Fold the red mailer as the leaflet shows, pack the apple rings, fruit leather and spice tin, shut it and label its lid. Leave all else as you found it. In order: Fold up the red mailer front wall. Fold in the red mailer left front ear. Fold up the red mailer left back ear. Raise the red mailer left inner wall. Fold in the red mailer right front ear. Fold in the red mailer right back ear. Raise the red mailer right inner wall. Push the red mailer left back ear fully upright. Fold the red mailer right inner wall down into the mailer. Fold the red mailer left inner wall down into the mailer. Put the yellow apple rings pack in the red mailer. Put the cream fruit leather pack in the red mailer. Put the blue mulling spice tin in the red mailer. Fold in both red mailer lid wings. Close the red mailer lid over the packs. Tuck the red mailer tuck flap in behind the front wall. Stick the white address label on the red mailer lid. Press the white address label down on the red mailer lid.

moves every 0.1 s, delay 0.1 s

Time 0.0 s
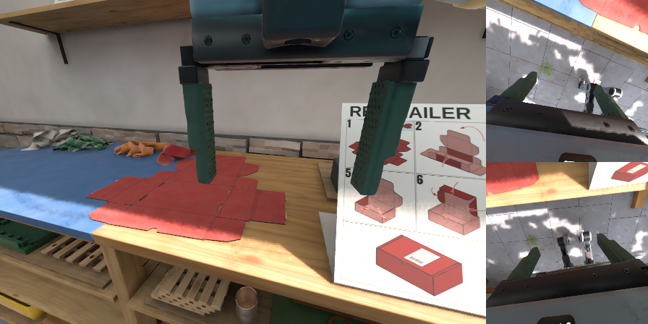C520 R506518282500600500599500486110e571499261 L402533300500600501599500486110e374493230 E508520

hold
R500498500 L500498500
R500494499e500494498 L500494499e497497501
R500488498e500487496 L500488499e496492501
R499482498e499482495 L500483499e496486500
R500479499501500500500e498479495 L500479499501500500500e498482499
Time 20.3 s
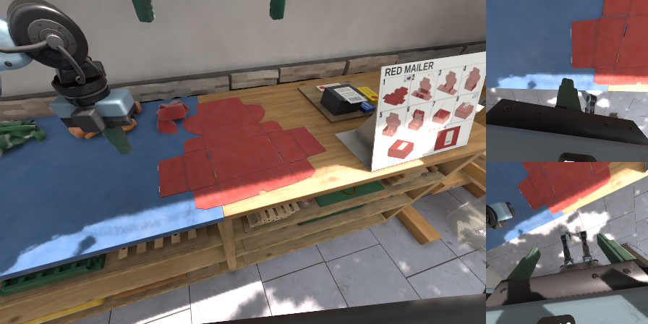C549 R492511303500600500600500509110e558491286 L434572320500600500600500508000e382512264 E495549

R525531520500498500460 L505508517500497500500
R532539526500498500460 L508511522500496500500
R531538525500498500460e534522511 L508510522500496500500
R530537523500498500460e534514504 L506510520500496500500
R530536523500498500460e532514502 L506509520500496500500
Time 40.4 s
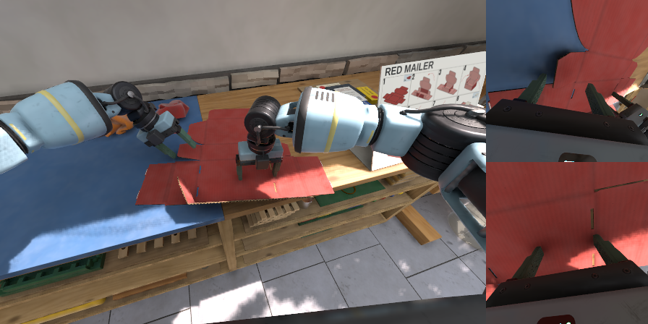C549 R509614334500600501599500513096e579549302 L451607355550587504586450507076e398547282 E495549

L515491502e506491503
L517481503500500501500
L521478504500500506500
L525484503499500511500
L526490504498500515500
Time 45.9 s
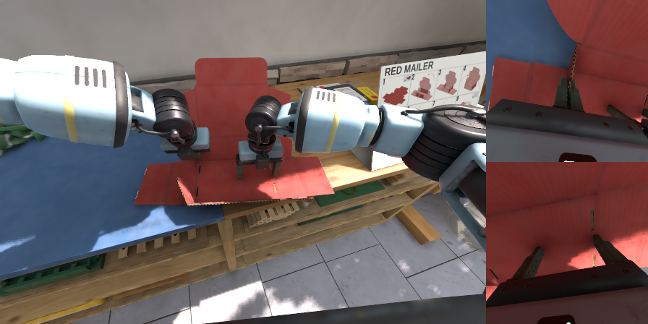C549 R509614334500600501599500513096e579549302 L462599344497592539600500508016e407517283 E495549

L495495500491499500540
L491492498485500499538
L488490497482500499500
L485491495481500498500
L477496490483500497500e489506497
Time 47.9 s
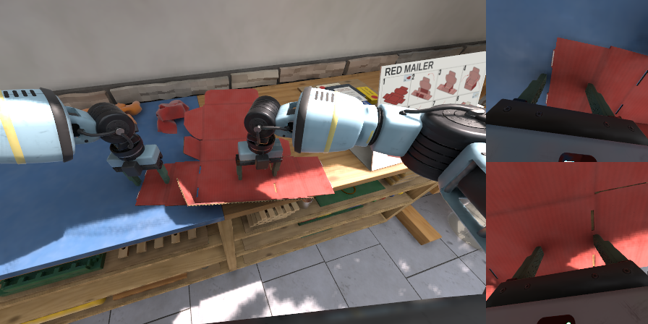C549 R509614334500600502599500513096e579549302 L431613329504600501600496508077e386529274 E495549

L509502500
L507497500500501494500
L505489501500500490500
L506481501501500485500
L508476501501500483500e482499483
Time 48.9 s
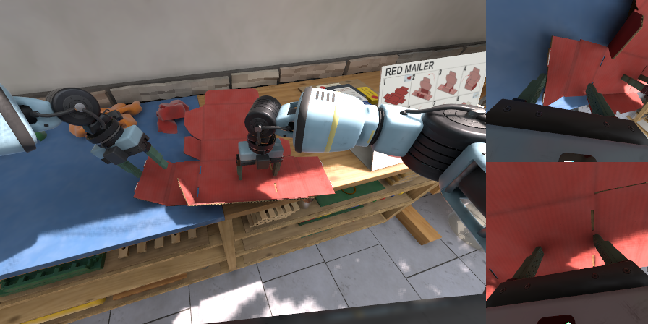C549 R510614334500600502599500514096e580549302 L437597329539592504592461507077e376530264 E495549

L492498501500500492500
L483510500500500493500
L481521499500500495500
L485530499e495512495
L491531500
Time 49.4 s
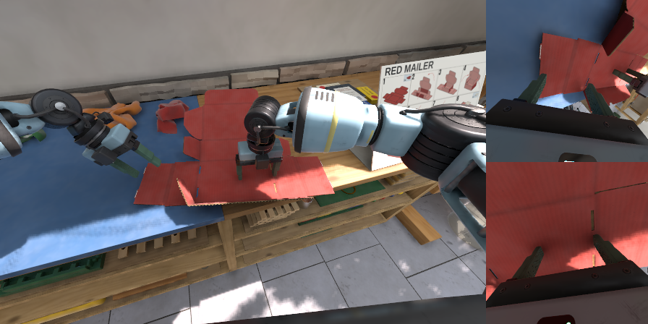C549 R509614334500600502599500514096e579549302 L431600329549587504587451507076e372536260 E495549

L500521501
L507509502
L511498502
L513492502
L516482503
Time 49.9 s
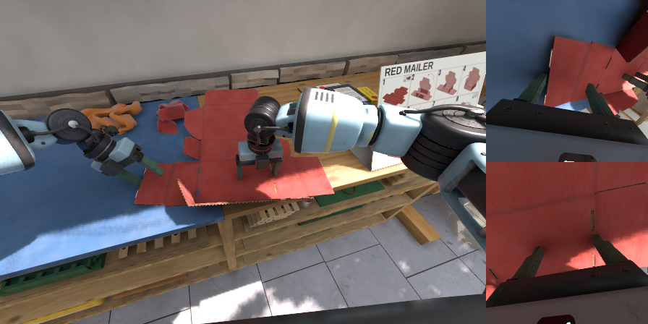C549 R509614334500600502599500514096e579549302 L433607329549587504587451507077e373538262 E495549

L522475503500500498500
L526475503500500497500
L525480503500500497500
L517489502
L508497502500500498500
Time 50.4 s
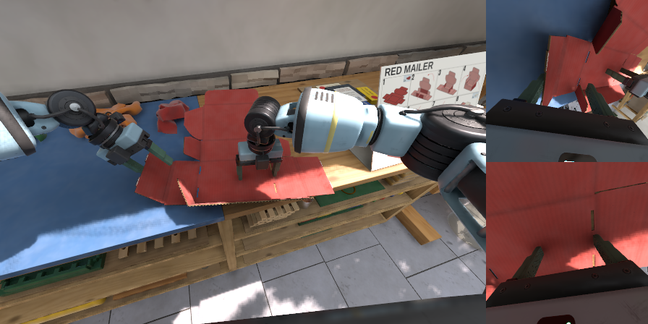C549 R509614334500600502599500514096e579549302 L443595330551586504585449507076e375534264 E495549

L502501501
hold
L501502501500501500460
L497504501500500501460e500498500
L492507501500500502460e500498500
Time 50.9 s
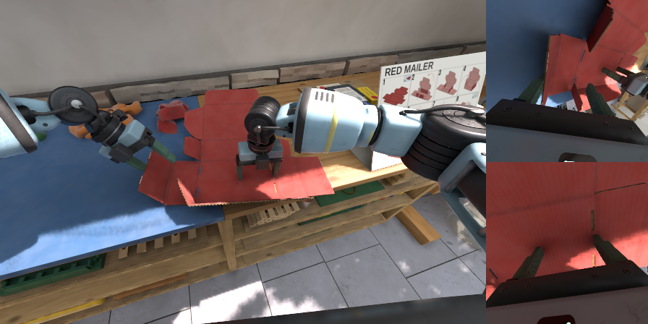C549 R509614334500600502599500514096e579549302 L444595330551586504585449507065e375534264 E495549

L489509500500500502460
L489509500500500503460
L490509500499500503471
L492507500499500503500
L495505500
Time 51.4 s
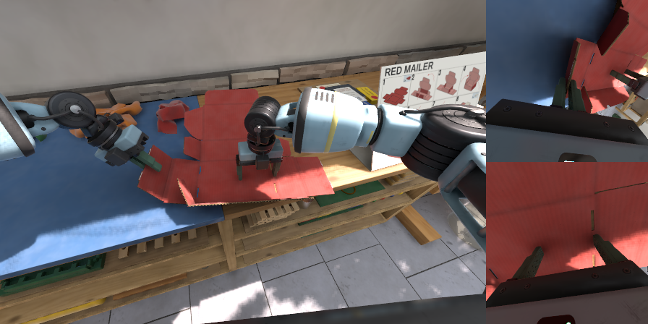C549 R509614334500600502599500514096e579549302 L439599329547588504588452507002e375534263 E495549

hold
hold
L496501501
hold
hold
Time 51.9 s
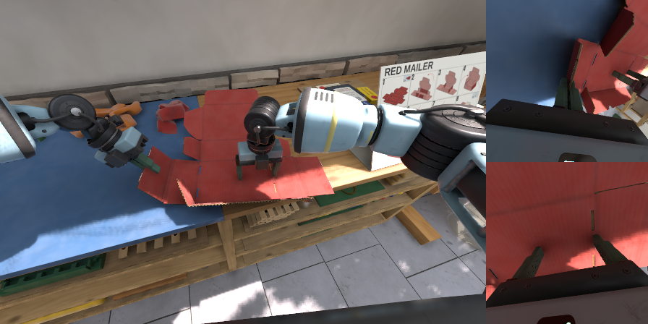C549 R509614334500600502599500514096e579549302 L438600329548588504588452507002e374534263 E495549

L503486502499500504500
L511472502499500507500
L519467503499500511500e518471513
L523471503499500514500e527468519
L526476504499501516500e533469521
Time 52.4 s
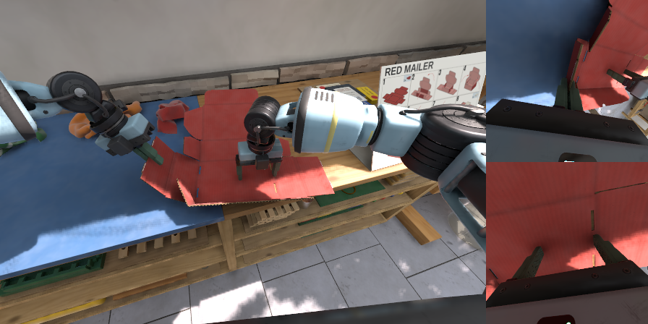C549 R509614334500600501599500514096e579549302 L446588330535594503593465508002e381524268 E495549

L526482504499501518500e540471523
L527487504499500518500
L527488504499500517500
L526492504499500515500
L522495503499500512500
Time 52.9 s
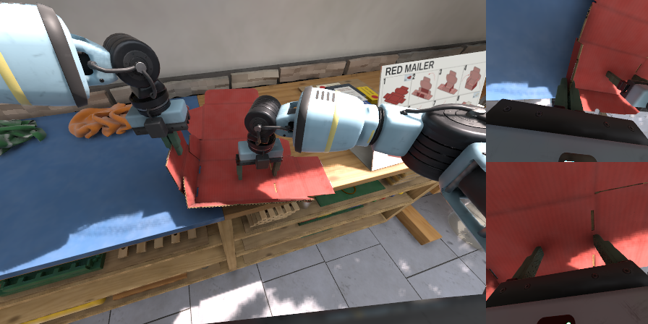C549 R509614334499600501599501514096e580549302 L460582331503600500600497508002e404512279 E495549

L514497503499501507500
L505498502
L491499501500500494500
L478501500501500486500
L470505499501500482500e451513480
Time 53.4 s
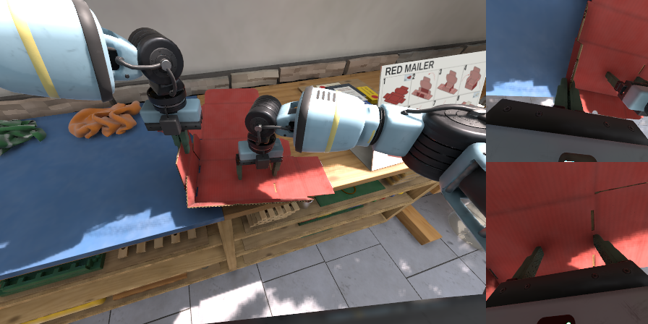C549 R509614334499600501599501513096e580549302 L459582331505600500600495508002e402513279 E495549

L471506499501500482500
L482503500501500489500
L493500501500500496500
hold
L498498501500500500500
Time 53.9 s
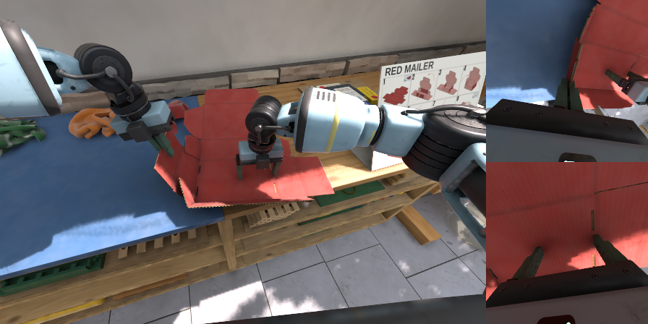C549 R509614334499600501599501514096e580549302 L452584330522598502597478507002e390517273 E495549

hold
hold
hold
L499500502500500500540
L498498502500500500540
L496492501500500500540
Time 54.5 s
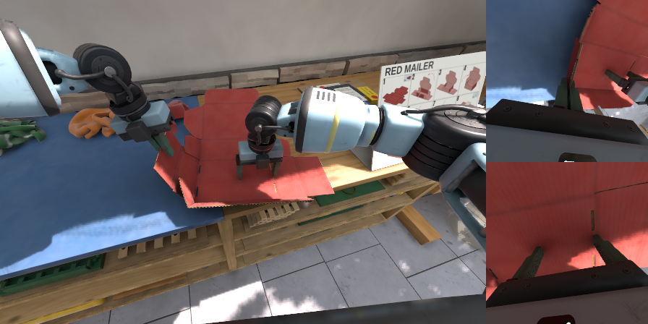C549 R509614334499600501599500514096e579549302 L451584330522597502597477508011e389518273 E495549

L495486500499500500540
L492475500499500499540
L493467501500500500529
L512478503500500504500
L536494506499500509500e539485521
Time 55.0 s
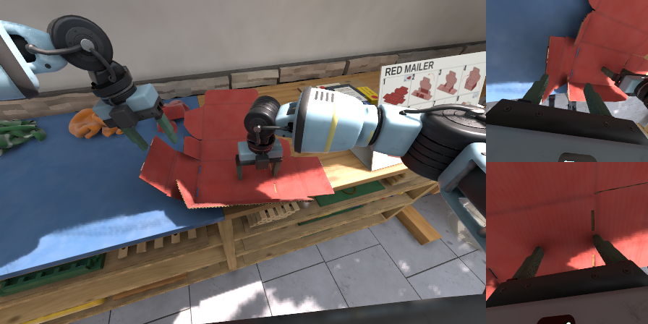C549 R509614334500600501599500514096e580549302 L449572330522597503597478508076e390513271 E495549

L550504508498500512500e554484526
R502512498499500500500 L550507507499500512500
R503500498499501500500 L543518506499500511500
R504486499499503500500 L534531505500500509500
R506470501500504500500 L520543503500500505500
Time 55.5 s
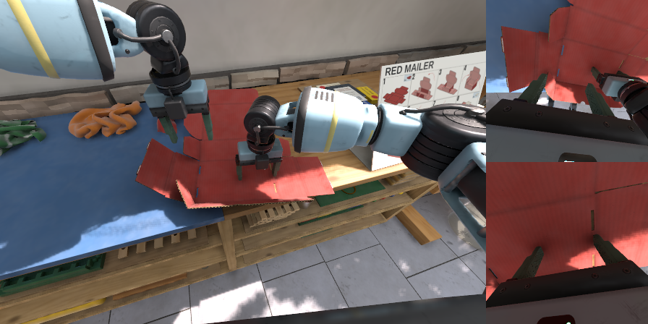C549 R510613333500600500599500513096e580547301 L472577333502600500600498508076e417511283 E495549

R511462499500504500500 L508548500e510520510
R525467492 L501550499e504521508
R539476486 L500547499e503523508
R547481484 L501542499e501522506
R547481483 L500537500e504517505
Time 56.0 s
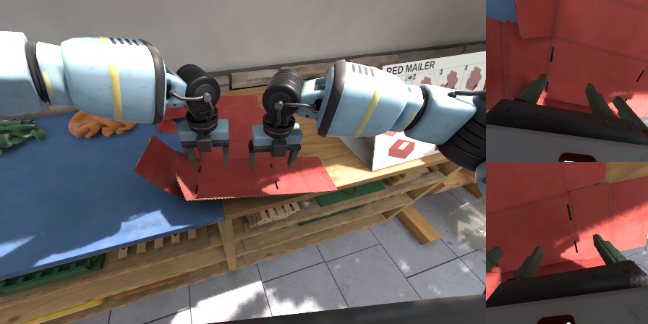C549 R523597330500600501600500508096e596539296 L476601333499600500600501508076e420522288 E495549

R545482480499500500500 L499529500e503515504
R543485475 L499524500e502514503
R536491466 L500518500
R526498458e534499474 L501514499
R518507455e527502477 L500514499
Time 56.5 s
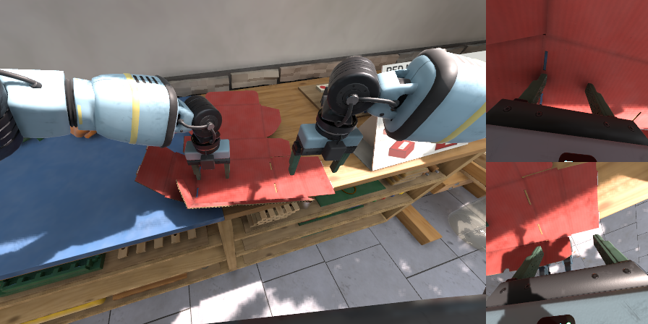C549 R545590316500600501600500508096e617537283 L476612334500600500600500508075e421527290 E495549

R513517459e520505481
R508530475
R503536492
R500527499
R500510502
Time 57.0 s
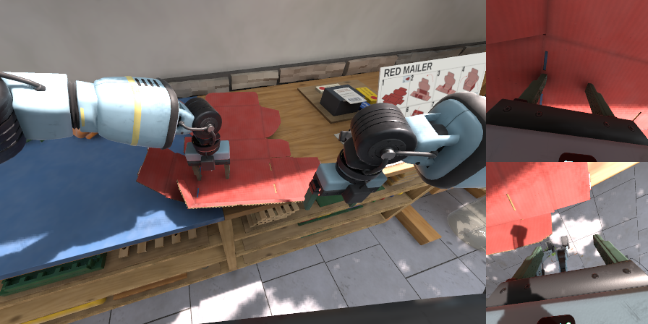C549 R550603302500600500600500508096e623543278 L476614334500600501600500508075e421528290 E495549

R500502502
hold
hold
hold
R500501503
hold
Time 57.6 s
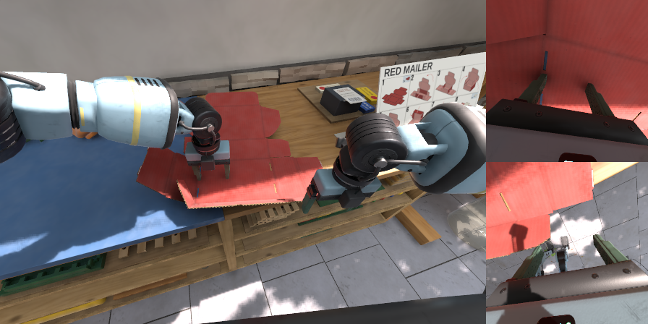C549 R550604302500600500600500508096e623544279 L476614334500600501600500508075e422528290 E495549

hold
hold
R499501516500500500479
R497500529
R490493533
R481487531500501500500
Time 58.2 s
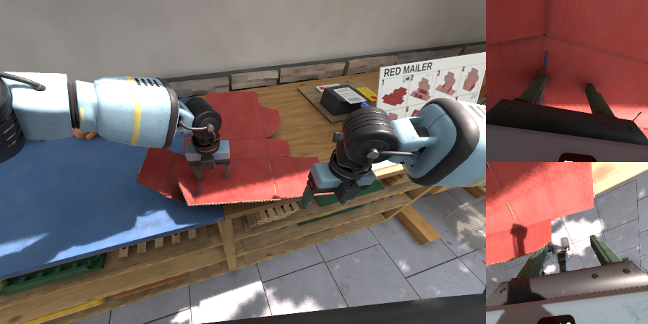C549 R549603309500600500600500509075e619543282 L476614335500600501600500508075e422528290 E495549

R472486527e472490523
R467491521
R468497514
R472501509
R480504504
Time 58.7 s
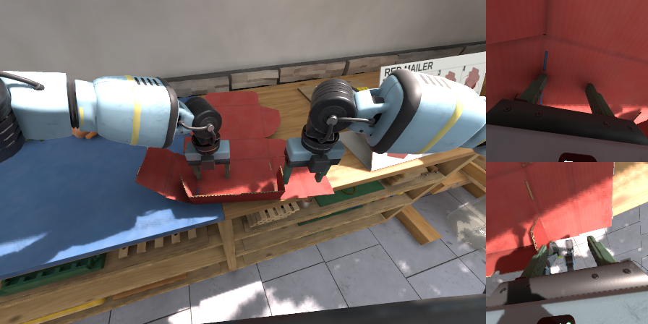C549 R534598320500600500600500508075e605541293 L476613334500600501600500508075e422528290 E495549

R488504500
R495503499
hold
hold
hold
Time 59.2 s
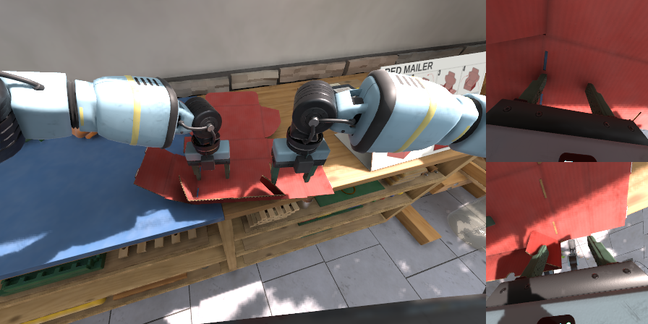C549 R529599319500600500600500508075e602541294 L476613334500600501600500508075e421528290 E495549

R503495519499500507535
R507489537499500515500
R508489547499500517500
R505494551499500516500
R502499553499500514500
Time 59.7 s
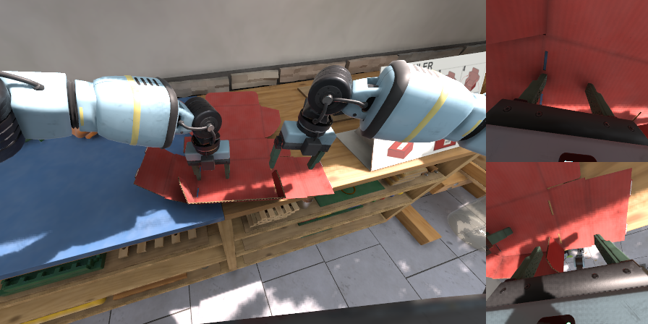C549 R531595337478597498597522508110e606544292 L476613334500600501600500508075e421528290 E495549

R501502554499500513500e484507509
R501503554499500512500
R500505552500500512500
R496515539500500511500
R493526524500500509500
